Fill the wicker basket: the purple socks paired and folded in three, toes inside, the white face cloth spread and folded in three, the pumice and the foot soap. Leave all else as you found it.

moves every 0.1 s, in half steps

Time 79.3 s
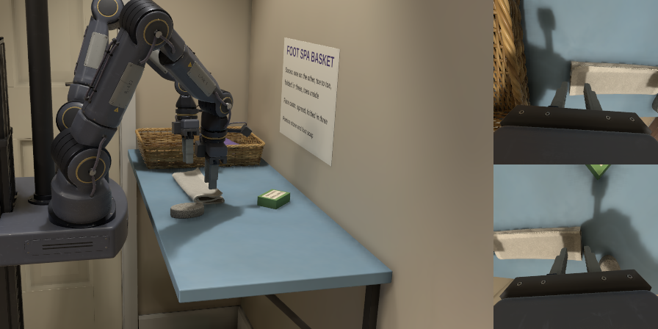C515 R480623644495599514532515406032e446516586 L460623702505599486532485406032e398514717

R497516501 L497518497
R497536503500498500500 L497536497500498500500
R497548503 L495548496
R499546504500498500500 L495546496500498500500
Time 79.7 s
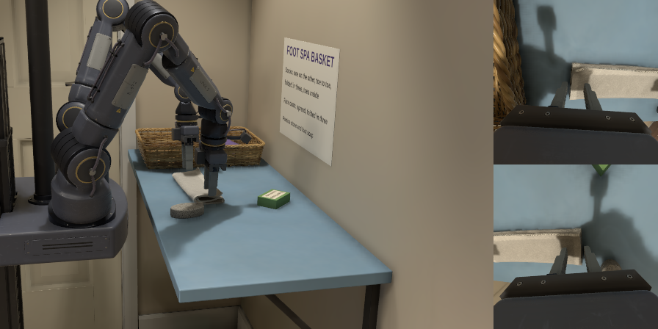C515 R480629645495599514533515407032e449518589 L460629702504599486532485407032e403515717

R497538503 L495538496
R497528501500500500493 L499528497501498498493
R497514503 L499514496
R496506505500500500485 L501506492500500500485
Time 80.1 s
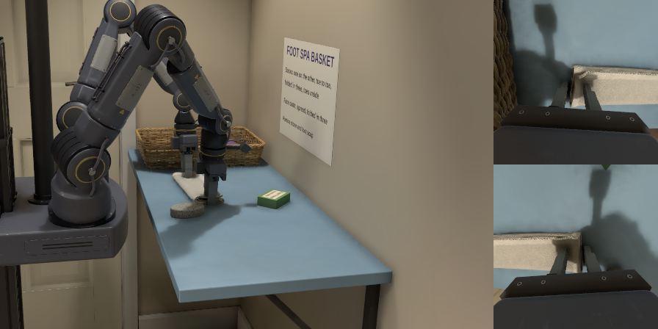C515 R480635646495599514533515407032e453520592 L460634701506599485533484407025e407517717

R496504507 L500508494
R496504505498500499490 L500508494501500503491
R496506507 L501508492
R496506507498500499494 L500508494
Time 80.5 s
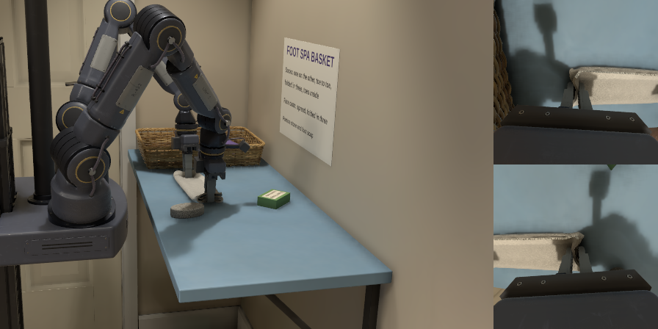C515 R479634648495599515533515407011e453520593 L461634699505599485533484407009e408517717

R496506507500500500495 L501508492
R494506504 L501508490
R494506504
hold
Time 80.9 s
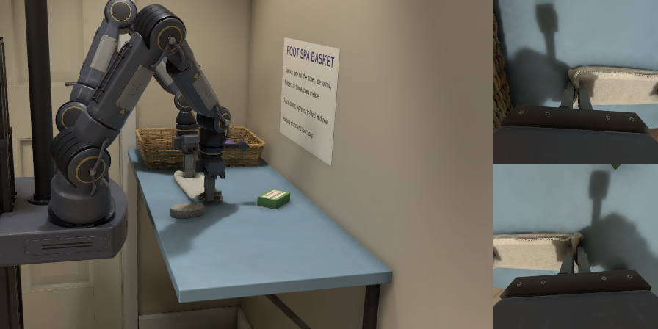C515 R479634649496599515533515407007e453520594 L461634698505599486533485407008e408517716

hold
hold
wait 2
L497508495e505506510
Le504510520
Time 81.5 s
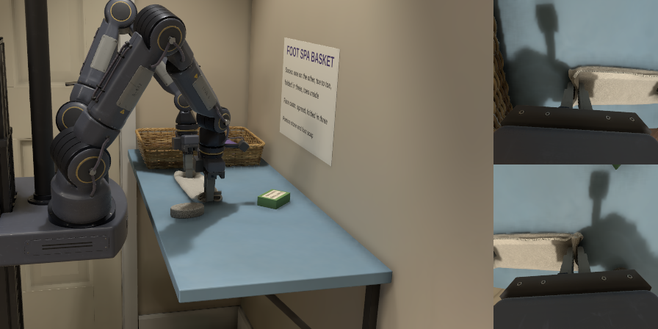C515 R479634649496599515533515407007e453520594 L461634698505599486533485407008e408517717

Le502512526
Le504512527
R496502501 L497506497e502512526
R496484501497502501500 L499486497502502501500e489502513
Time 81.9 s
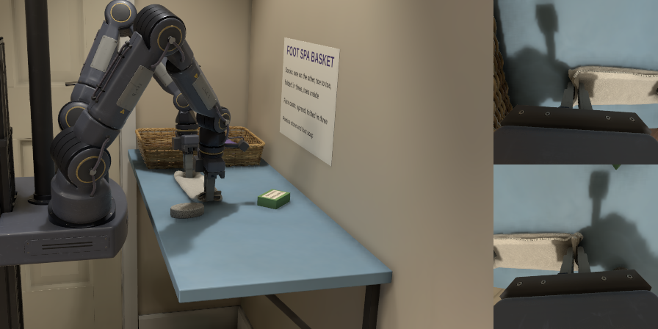C515 R479634649495599514533515407007e453520594 L461634698505599486533485407008e407519722

R494458500497504501500 L501460498502506501500
R490436499498506499500 L504436501504508501500
R487424500499510497500 L507424504504510501500
R481418506500518500500 L515420513504518501500
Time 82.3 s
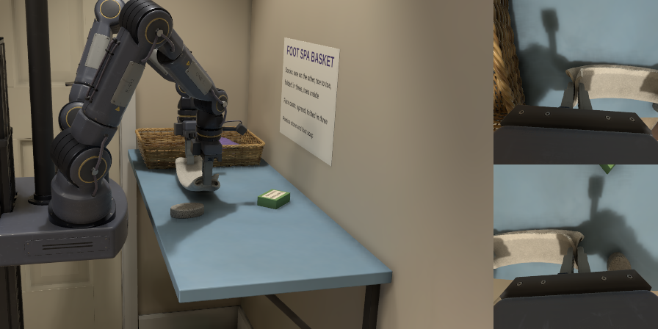C515 R477621649497599513528514405007e446516590 L462621699503599488527487405008e400516721

R475414517503528503500 L522416524504526501500
R463416536505540504500 L532416544504540501500
R450422557509552505500 L542422560504552501500
R443444578510556507500 L547446574503558503500
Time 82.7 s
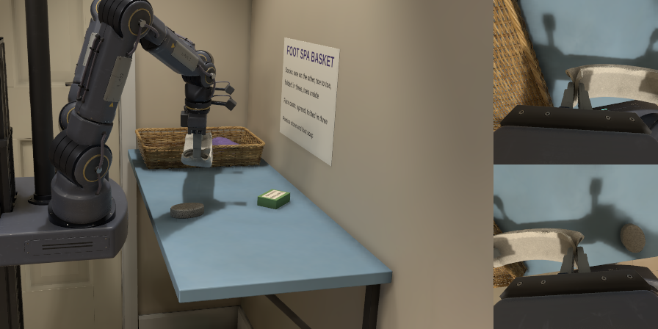C515 R469604658499598518497518402007e436512586 L470605709499599490498490401008e398516722

R445468593510558507500 L548470581503558503500
R445486604508556509500 L545488582501558503500
R446490609510556509500 L541494581502556501500
R450494608510554509500 L537496573504554501500
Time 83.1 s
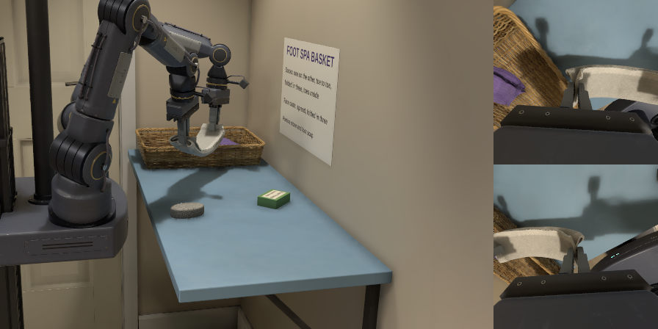C515 R458601680501597524459523412007e433511597 L479602726494600492459491409008e406521726

R454496609509552511500 L533498565504554501500
R460498611507550511500 L532498559503552503500
R461498614507550511500 L530500556503550503500
R464500612507548511500 L527500553503550503500
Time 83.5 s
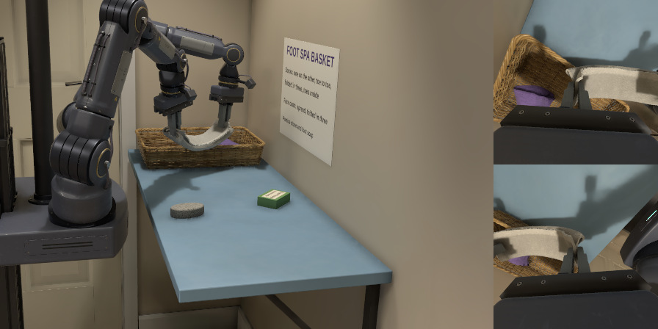C515 R450601703503596527429521432007e429513615 L486602738490599497430491430008e415527730

R466502613507548511500 L524502550503550503500
R470504612505548510500e480540594 L521504547501548503500
R474506613503546511500e481550597 L517506545501546503500
R478514613503544511500 L514512542501544503500e520530521
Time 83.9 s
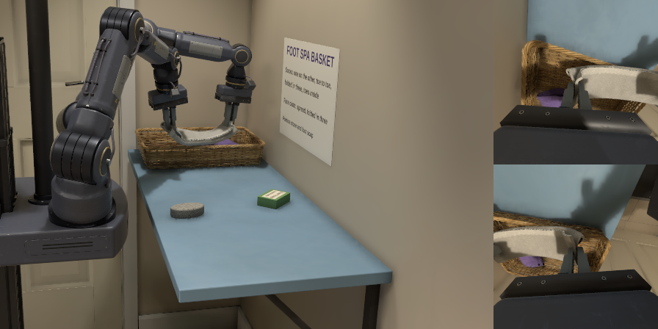C515 R444602726505596528410516459007e424521634 L490603748487599502410489457008e420532734

R480524607503540511500 L513522538501542503500e515536530
R484544581501530509500 L507544530500532500500e511534531
R492566552500520506500 L505564518501522498500
R495580522501510504500 L502578507
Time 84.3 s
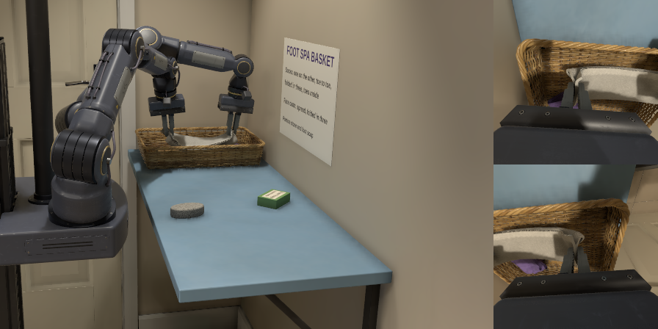C515 R441613742505596526403511477007e422535651 L492614754487599505404489476008e423539739

R498580506 L500580500
R499568497501500503500 L499570497501500496500
R499554497501500503511 L499552497501500496510
R499542497501500503500 L499540497501500496500
